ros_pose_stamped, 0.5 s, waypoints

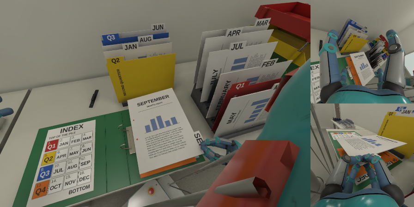R 131 -253 821, 84 53 -9, 38 -71 -60, 2, tips 0 -7 121, 7 0 123, 0 8 122, -7 0 122. L 450 90 1075, 31 -93 -18, 6 -17 98, 126, tips 0 73 123, 73 0 123, 0 -73 123, -73 0 123. Base. Head -40 52. Camera 133 -48 1215, 47 -40 -79, -64 -77 0
right_pose: {position: {x: 0.1314, y: -0.2531, z: 0.8207}, orientation: {x: -0.738, y: 0.032, z: -0.556, w: 0.382}}
right_gripper: {position: 0.0015}
right_thumb: {thumb_x: 0.0000, thumb_y: -0.0071, thumb_z: 0.1210}
right_index: {index_x: 0.0068, index_y: 0.0000, index_z: 0.1228}
right_middle: {middle_x: 0.0000, middle_y: 0.0079, middle_z: 0.1221}
right_ring: {ring_x: -0.0068, ring_y: 0.0000, ring_z: 0.1219}
left_pose: {position: {x: 0.4498, y: 0.0902, z: 1.0747}, orientation: {x: 0.759, y: 0.123, z: 0.100, w: 0.632}}
left_gripper: {position: 0.1261}
left_thumb: {thumb_x: 0.0000, thumb_y: 0.0727, thumb_z: 0.1231}
left_index: {index_x: 0.0728, index_y: 0.0000, index_z: 0.1231}
left_middle: {middle_x: 0.0000, middle_y: -0.0728, middle_z: 0.1231}
left_ring: {ring_x: -0.0728, ring_y: 0.0000, ring_z: 0.1231}
base: {forward: 0.0000, left: 0.0000, turn_left: 0.000}
head: {pan: -0.698, tilt: 0.906}

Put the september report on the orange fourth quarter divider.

right_pose: {position: {x: 0.1322, y: -0.2522, z: 0.8121}, orientation: {x: -0.738, y: 0.029, z: -0.554, w: 0.384}}
right_gripper: {position: 0.0000}
right_thumb: {thumb_x: 0.0010, thumb_y: 0.0170, thumb_z: 0.1010}
right_index: {index_x: -0.0312, index_y: 0.0010, index_z: 0.0798}
right_middle: {middle_x: 0.0020, middle_y: -0.0311, middle_z: 0.0791}
right_ring: {ring_x: 0.0292, ring_y: 0.0020, ring_z: 0.0848}
left_pose: {position: {x: 0.4498, y: 0.0901, z: 1.0747}, orientation: {x: 0.759, y: 0.123, z: 0.100, w: 0.632}}
